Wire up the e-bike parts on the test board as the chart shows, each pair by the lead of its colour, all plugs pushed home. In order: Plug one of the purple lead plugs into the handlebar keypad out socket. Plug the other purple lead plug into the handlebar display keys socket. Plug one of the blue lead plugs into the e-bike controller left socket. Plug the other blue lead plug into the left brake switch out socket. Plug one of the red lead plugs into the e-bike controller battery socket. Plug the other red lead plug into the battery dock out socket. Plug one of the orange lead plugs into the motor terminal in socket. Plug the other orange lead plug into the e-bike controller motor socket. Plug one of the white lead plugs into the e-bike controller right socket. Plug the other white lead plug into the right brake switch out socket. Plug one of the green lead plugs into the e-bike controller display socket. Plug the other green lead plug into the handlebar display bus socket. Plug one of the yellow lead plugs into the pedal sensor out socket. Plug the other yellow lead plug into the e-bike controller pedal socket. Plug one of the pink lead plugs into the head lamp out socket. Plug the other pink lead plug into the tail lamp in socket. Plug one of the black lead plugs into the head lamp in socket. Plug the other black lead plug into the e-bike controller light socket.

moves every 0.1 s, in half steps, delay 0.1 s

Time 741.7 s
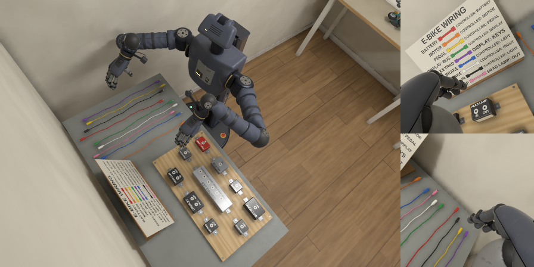C563 R432785462500600500432500427096t515488623i521606624m504606625r487607622l472604602e425791534 L515790395500600500568500573096t515512623i521394624m504394625r487393622l472396602e602775388

hold
Lm500502500
Li498500500m500519499r500511501l500502501
Li496500500m500544485r500542494l502524507
Li495500500m501556462r502564467l506554496
Lm502543456r503553448l507562468
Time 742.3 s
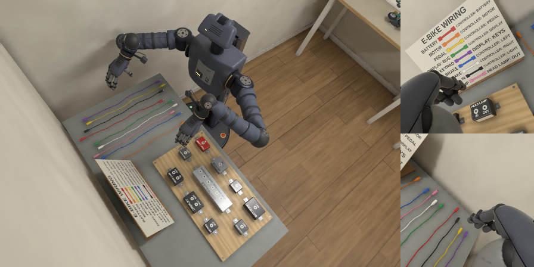C563 R432785462500600500432500427096t515488623i521606624m504606625r487607622l472604602e425791534 L515790395500600500568500573093t515512623i519394624m504415623r487408622l472401605e602775388

Li498500500m502519468r502525453l504539454
Ll502513465
Lm501501494l501500485
Lm500500495r500499497l501500497
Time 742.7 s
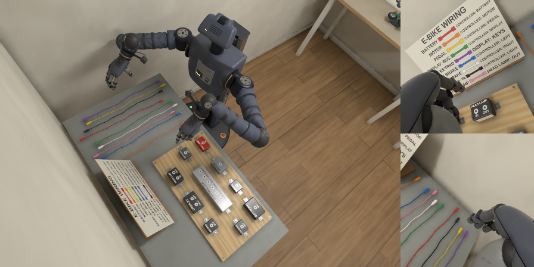C563 R432785462500600500432500427096t515488623i521606624m504606625r487607622l472604602e425791534 L515790395500600500568500573072t515512623i516395624m506456579r490460569l478461566e602775388

Rm500498500 Lr500500498l501500498
Ri498500500m500481499r500489501l500498501 Ll500500498
Ri496500500m500456485r500458494l502476507
Ri495500500m502444462r502436467l506446496 Ll500500498
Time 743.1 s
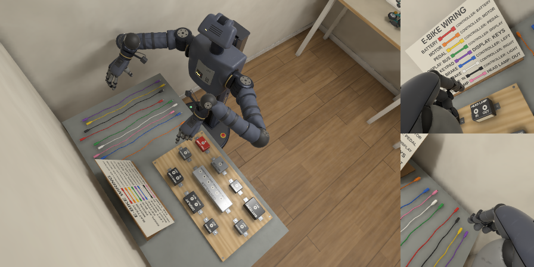C563 R432785462500600500432500427096t515488623i521606624m504602625r487605622l472604602e425791534 L515790395500600500568500573072t515512623i516395624m506456575r490460566l479461562e602775388

Rm502457456r503448447l507438468
Ri498500500m502481468r502476454l504461454
Rm501495486r501496475l502487462 Ll500500499
Rm500499493r500500493l500501484
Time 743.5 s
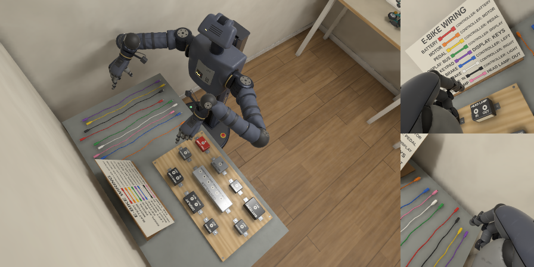C563 R432785462500600500432500427071t515488623i516604624m506544580r490540571l478538570e425791534 L515790395500600500568500573072t515512623i516395624m506456574r490460566l479461560e602775389

Rm500500495l501500495
Rr500500498 B499500504
Rl501500498 B496500513
B491500526
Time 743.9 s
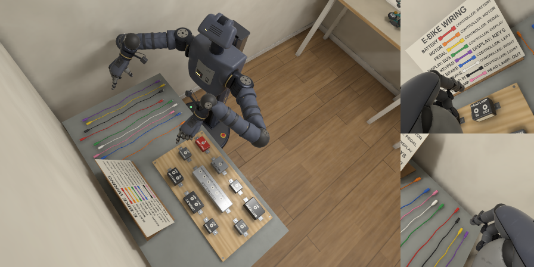C563 R432785461500600500432500426072t515488623i516605624m506544574r490540567l479539561e425791534 L516790395500600500568500574072t515512623i516395624m506456574r490460566l478461560e602775389

Rl500500499 L506498500 B487500539
R506496500 B483499551
R506498498 B479499561
B477499567
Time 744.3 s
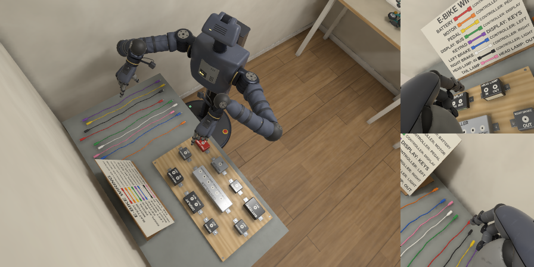C563 R445785450500600500442500418072t515488623i516605624m506544574r490540566l479539560e428791523 L536790395500600500558500582072t515512623i516395624m506456574r490460566l478461560e619775398

L503500501 B475498572
B474498577
B473498577
R503498501 B474498575
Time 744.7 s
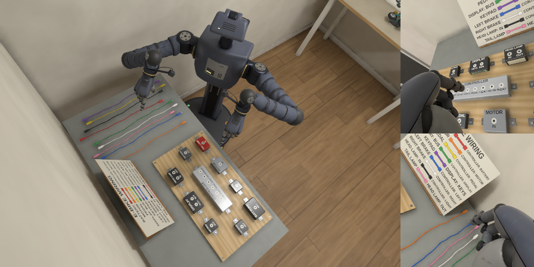C563 R470785435500600500461500408072t515488623i516605624m506544574r490540566l479539560e437791503 L571790402500600500539500592072t515512623i516395624m506456574r490460566l478461560e651775422

B475498573
R498500501 B477498567
B480499558
B484499548
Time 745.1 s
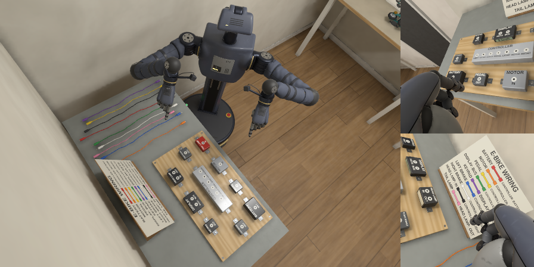C563 R496785427500600500482500402072t515488623i516605624m506544574r490540566l479539560e450791485 L602790415500600500518500598072t515512623i516395624m506456574r490460566l478461560e677775453

R496502499 L496500499 B487499538
R496502499 B491499526
B496500512
R496500499 L495500497
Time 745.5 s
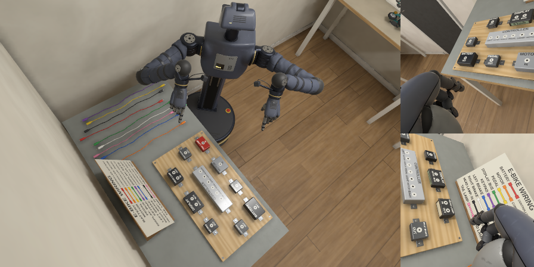C563 R509785425500600500491500400072t515488623i516605624m506544574r490540566l479539560e459791477 L616790424500600500508500600072t515512623i516395624m506456574r490460566l478461560e687775471

hold
hold
R501500502
hold
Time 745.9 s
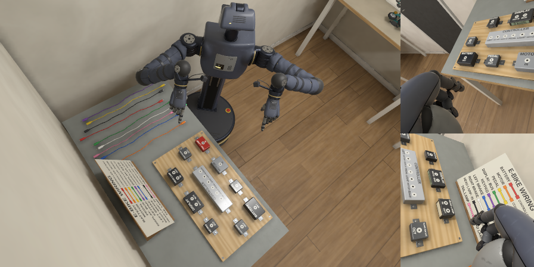C563 R508785424500600500491500400072t515488623i516605624m506544574r490540566l479539560e459791477 L615790423500600500508500600072t515512623i516395624m506456574r490460566l478461560e687775471

hold
hold
R505514503504506505500t500502500i500499500e500486500 L494512483496506495500t500498500i500501500
R513528506506512513500t500510501i499491501e494472502 L491524467494512487500t500490501i500509501
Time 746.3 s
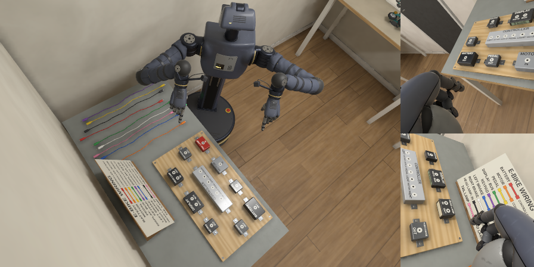C563 R508785425500600500491500400072t515488623i516605624m506544574r490540566l479539560e459791477 L615790423500600500509500600072t515512623i516395624m506456574r490460566l478461560e687775471

R520542508509516520500t500512501i499489501e497456503 L487536449489516480500t500488501i500511501
R524554509512520523500t500515501i500484501e504444499 L485544435486520477500t500485501i500516501
R525560511515522525500t500514500i500486500e515434493 L483550430484524476500t500486500i500514500
R525560513515524527500t500513500i500487500e527436485 L483552430483524474500t500487500i500514500
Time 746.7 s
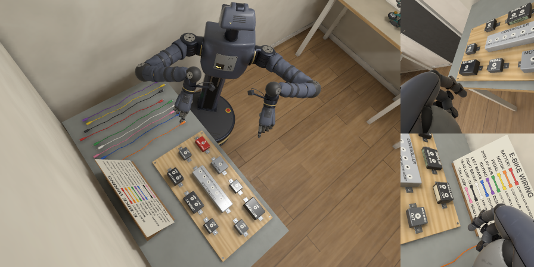C563 R512795427485598509478506403050t515502624i515591625m506544574r490540566l479539560e459783477 L612798411514599491522506597050t515498624i516409625m506456574r490460566l478461560e684777467

R525558513513524527500t500514500i500488500e539438478 L484550432483524474500t500486500i500513500
R525558511513522525500t500513500i500487500e547438478 L484548434484522476500t500487500i500513500
R522552508511520521500t500511500i500488500e547450478 L486544439486520477500t500489500i500512500
R517544507511516520500t500509500i500488500e547464478 L487536449487518481500t500491500i500511500
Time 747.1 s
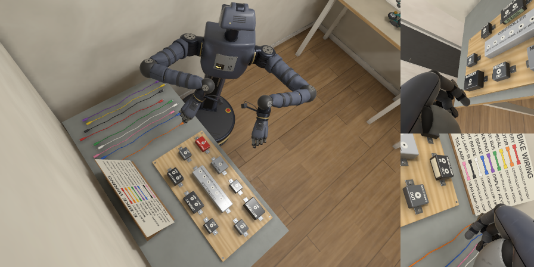C563 R516806430471593521462509408029t515517624i515577625m506544574r490540566l479539560e466769473 L610807398528594478538510592028t515483624i516424625m506456574r490460566l478461560e678781462

R513532506509512514500t500508500i500496500e538480481 L490526463489514487500t500492500i500504500
R508520506505508509500t500502500i500495500e526484489 L494518477493508492500t500498500i499504500
R504510505t500503500 L498508488496504495500t500497500i499503500
R501502502501502502500t500502499i500496499 Lt500498499i500503499
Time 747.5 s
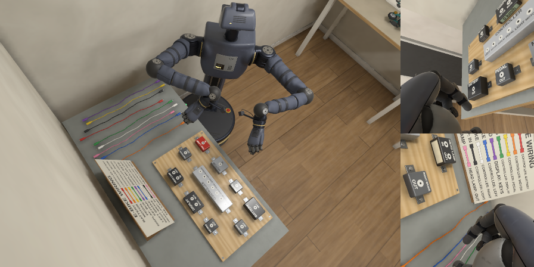C563 R519813431463588530452510413015t515526624i515568625m506544574r490540566l479539560e474764469 L608813389535588469548512587014t515474624i516433625m506456574r490460566l478461560e675784460

Rt501514496i502487496m500500498r500501498l500500498 Lt501486496i502513496m500500498r500499498l501499498
Rt500503499i500497499m501500500r500501500l501500500 Lt500498499i500503499m500501500r500499500l501500500
Rt500510498i501491498m500500498r500501498l500500499 L500500500t500490498i501510498m500500498r500499498l501500499
Rt501514495i502486495m500500497r500500497l501500498 Lt501486495i502514495m500500497r500500497l500500497 B506500505
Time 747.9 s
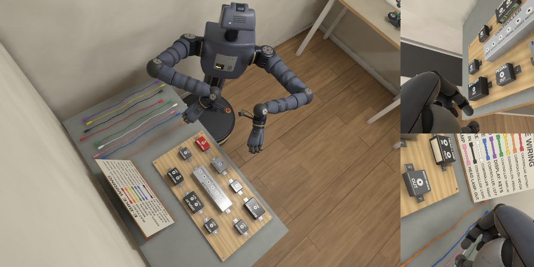C563 R519814431463588531451510413001t516534622i517558623m506544573r490540565l479539559e475763469 L608814388536588468549512587002t516466622i516442623m506457573r490460565l479461559e675784460

Rt500498501i500502501m500500501r500500501l500500501 Lt499504502i499494502m500500501r500500501l500500501 B517500514
Rt499491503i498511503m500500502 Lm500500502 B530501525
Rr500500502l500500502 L503506491r500500502l500500502 B542501535
R505504490r500500501 Lr500500501 B551502543
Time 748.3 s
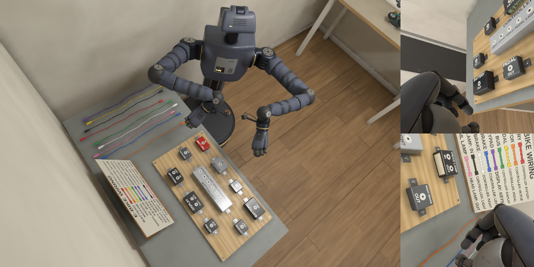C563 R524813421462588528456510411005t515533623i516561624m507544574r490540566l479539560e477763459 L615813382538588470544512589006t515468624i515438625m506457574r490460566l479461560e678784457

B558503549
L503500501 B563503553
B565503552
B565503553
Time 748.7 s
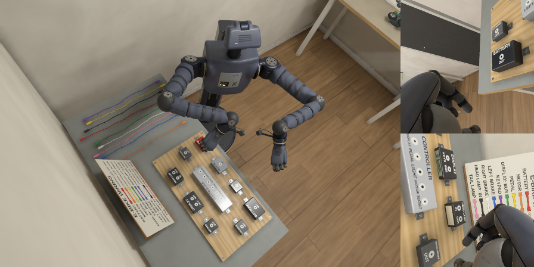C563 R544814389458588523469510405010t515529624i515564625m506544574r490540566l479539560e491763422 L640814365541588476531512594010t515471625i515436625m506456574r490460566l478461559e690784449

B562503552
B557503547
B549502540
B540502532
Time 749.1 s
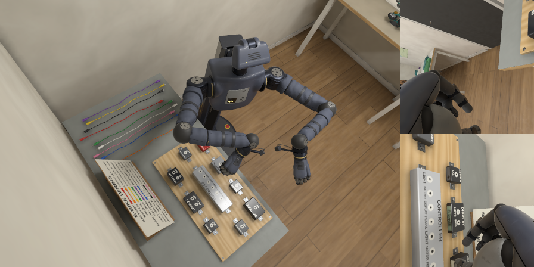C563 R568814360455588517484510402010t515529624i515564625m506544574r490540566l479539560e511763385 L667814350544588482516511598010t515471625i515436625m506456574r490460566l478461559e703784441

L497496503 B529501523
B516501512
R494498506 L495496504 B505501502
B500500496
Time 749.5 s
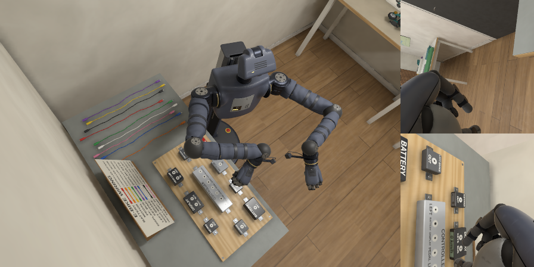C563 R579814349453587514489510401010t515529624i515564625m506544574r490540566l479539560e523763367 L678814345545588485510511599010t515471625i515436625m506456574r490460566l478461559e710784438

L495496504 B499500490
B499500484
R503502495 B500500478
R499500496 B500500472
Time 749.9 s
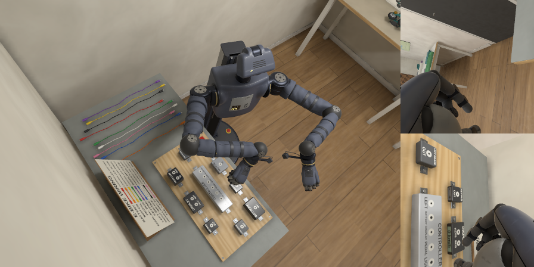C563 R575814351454588515487510401010t515529624i515564625m506544574r490540566l479539560e519763369 L673814344545588483513512598010t515471625i515436625m506456574r490460566l478461559e709784434

L496498501 B500501467
B500500462
B500500456
L499500498 B499500451
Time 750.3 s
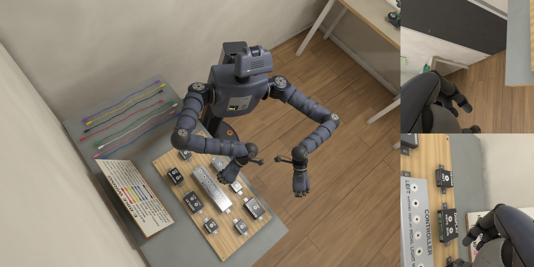C563 R560814352456588520476510403010t515529624i515564625m506544574r490540566l479539560e509763376 L657814334543588479524512596010t515471625i515436625m506456574r490460566l478461559e704784422

B499500447
R499500503 B500500442
B500501438
R498500501 B500501434
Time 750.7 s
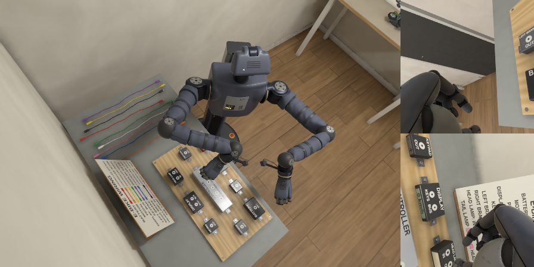C563 R539814357460588527460510409010t515529624i515564625m506544574r490540566l479539560e494763388 L632814324539588472540512591010t515471625i515436625m506456574r490460566l478461559e693784404

L498500501 B500501430
B500501426
L498500501500502500500 B500501424
B500501422
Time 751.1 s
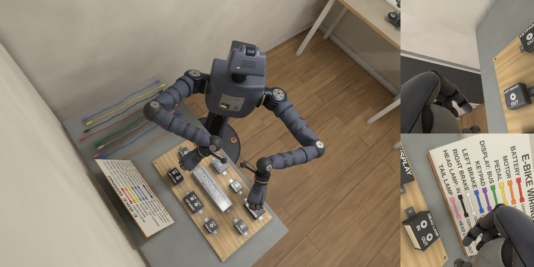C563 R514814369467588535442510419010t515529624i515564625m506544574r490540566l479539560e476764409 L598814317532588464558512581010t515471625i515436625m506456574r490460566l478461559e675784382

B499501419
B499501416
R499500503 L499498503 B500501415
B500501414
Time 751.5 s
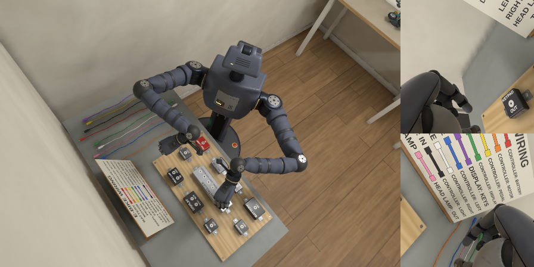C563 R489814389476588542424510436010t515529624i515564625m506544574r490540566l479539560e462763436 L558814318522588458576512564010t515471625i515436625m506456574r490460566l478461559e649784363

B500501413
B500501413
B501501413
B500501413
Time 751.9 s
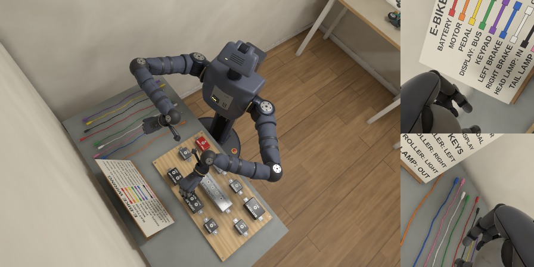C563 R469814416488588547410510457010t515529624i515564625m506544574r490540566l479539560e455764469 L516814330510588453590512542010t515471625i515436625m506456574r490460566l478461559e617784350

B500501413
B500501415
B501501416
B500501418
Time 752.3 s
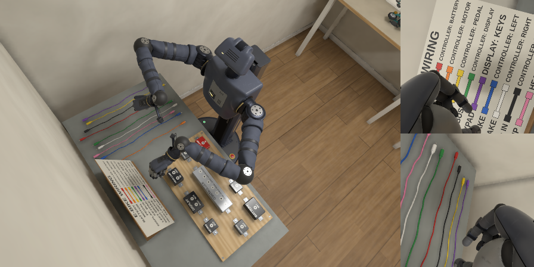C563 R456814447500588548402510481010t515529624i515564625m506544574r490540566l479539560e456764502 L480814352498588452598512518010t515471625i515436625m506456574r490460566l478461559e582784346

B500501420
B500501423
B501501426
B501501430
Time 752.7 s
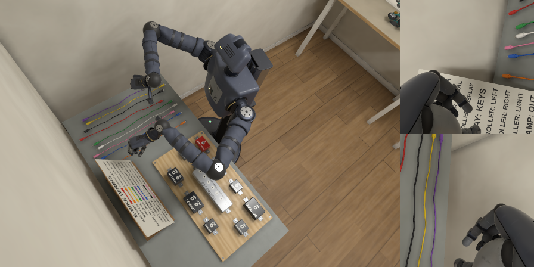C563 R452814478511588547401510505010t515529624i515564625m506544574r490540566l479539560e465764531 L453814379487588454599512494010t515471625i515436625m506456574r490460566l478461559e550784350

L501500497 B501501433
B500501437
B500501441
R502498499 B501501446
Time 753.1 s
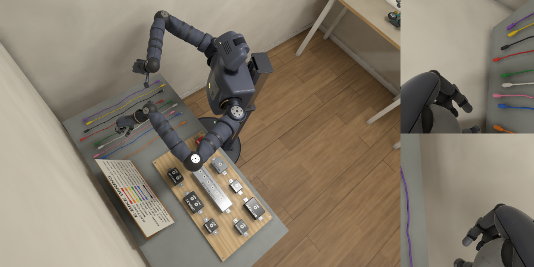C563 R454814504520588544404510524010t515529624i515564625m506544574r490540566l479539560e477764554 L436814406478588457596511475010t515471625i515436625m506456574r490460566l478461559e525784359

B501501450
B501502455
R499500498 B500502460
B500502466
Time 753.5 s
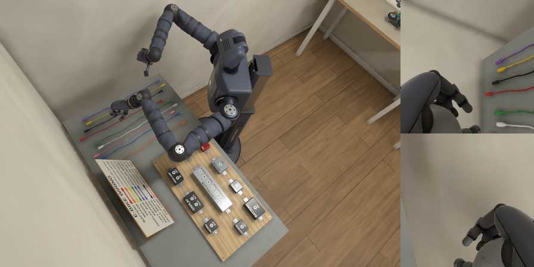C563 R458814520526588541407510537010t515529624i515564625m506544574r490540566l479539560e490764569 L427814426473588461592512463010t515471625i515436625m506456574r490460566l478461559e507784369

B501502471
L501500497 B501502478
B500502481
R499500498 L501500496500498500500 B500502488
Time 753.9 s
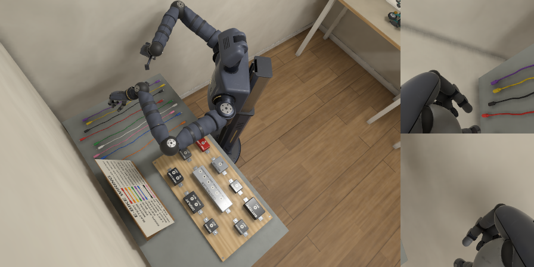C563 R462814531529588538411510545010t515529624i515564625m506544574r490540566l479539560e498764576 L423814441469588463588512454010t515471625i515436625m506456574r490460566l478461559e497784376

B500502494
hold
hold
R499502498 L496502499 B500500500
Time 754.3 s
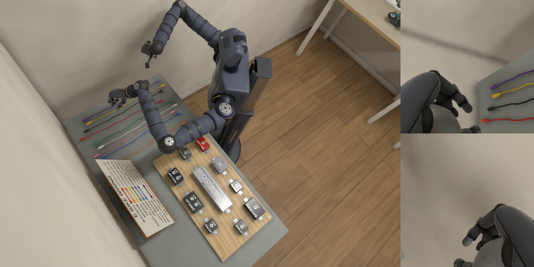C563 R463814533530588538412510547010t515529624i515564625m506544574r490540566l479539560e500764578 L422814443469588464588512453010t515471625i515436625m506456574r490460566l478461559e495784378

R502512493506504498500e492494482 L478508503495504504500
R505526484511510494500e484486459 L456518506487510506500
R506542475518516492500e476482434 L429532507482516508500
R507554470523520488500e470488417 L410540507479520511500
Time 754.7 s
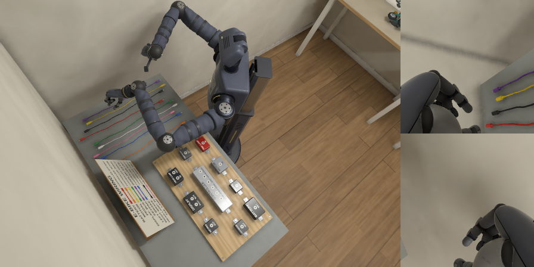C563 R464817531534585541415510552010t515529624i515564625m506544574r490540566l479539560e498762574 L415816444464584460585511448010t515471625i515436625m506456574r490460566l478461559e493785380

R507558470525520487500e470496411 L405546506477522514500
R508560472523520488500e472506410 L406550508478522516500
R509562476524522490500e477514411 L410556507478522516500
R510564480524522490500e479526412 L413560506475522515500
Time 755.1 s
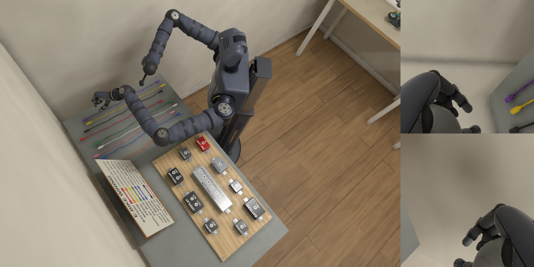C563 R466830525549573549425506566010t515529624i515564625m506544574r490540566l479539560e492761556 L395826446451573453575509434010t515471625i515436625m506456574r490460566l478461559e488789389

R511566484523520488500e484532415 L417568503475524515500
R509564489523520488500e488538420 L422570501478522516500
R508556493518516492500e490542440 L438572497483518512500
R508546497511510494500e494536462 L457566497488512508500
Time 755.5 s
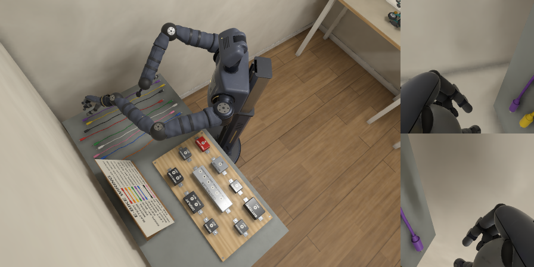C563 R468843522562559552436499577010t515529624i515564625m506544574r490540566l479539560e488768537 L377840446437560451563503423010t515471625i515436625m506456574r490460566l478461559e484796400

R507534502506504498500 L475550496
R505522503 L487534498499502503500
R504512501 L495518497
hold
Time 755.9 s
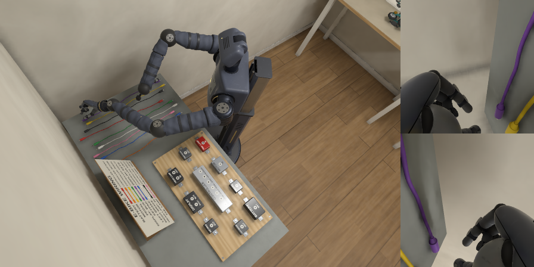C563 R470850522565556552438497579010t515529624i515564625m506544574r490540566l479539560e487774532 L372850445433556451560502420010t515471625i515436625m506456574r490460566l478461559e482802407

hold
hold
R500512500 L499514503
R500528500e496530506 L497530503
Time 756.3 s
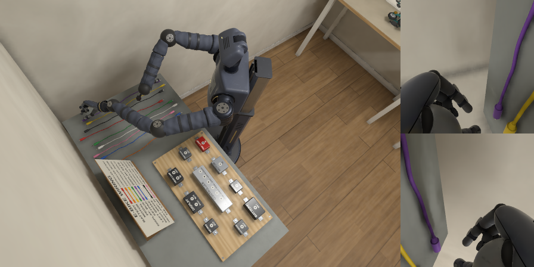C563 R470850522564556552438497579010t515529624i515564625m506544574r490540566l479539560e487774532 L372850445433556451560502420010t515471625i515436625m506456574r490460566l478461559e482803407

R500540500499500498500e496538506 L497540505
R500542500e497538503 L497538505
R500534500e499530503 L499532503
R502522499e499522504 L500522500
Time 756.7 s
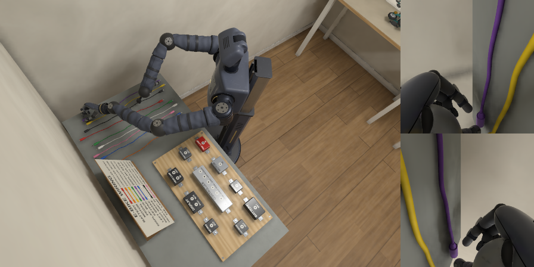C563 R470858522565555552438498579010t515529624i515564625m506544574r490540566l479539560e486781533 L371858446433556451560502420010t515471625i515436625m506456574r490460566l478461559e483807410

R502510499 L502512499
hold
R500500500 Lt501500500
hold
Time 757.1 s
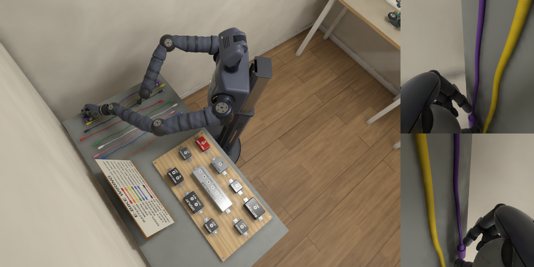C563 R470860522565556552438498579010t515529624i515564625m506544574r490540566l479539560e486785533 L371860446433556451560502420010t514471624i515436625m506456574r490460566l478461559e483809412

hold
R500502500 L500502500t502500500
R500504500
L500504500
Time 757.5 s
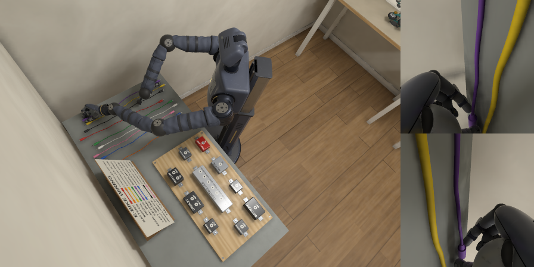C563 R470860522565556552438498579010t515529624i515564625m506544574r490540566l479539560e486785533 L371860446433556451560502420010t514471624i515436625m506456574r490460566l478461559e483809412

hold
Rt501500500
Lt503500500
Rt501505500i500497500 Lt502496500i500504500
R500502500i501496500 Lt501495500i500505500
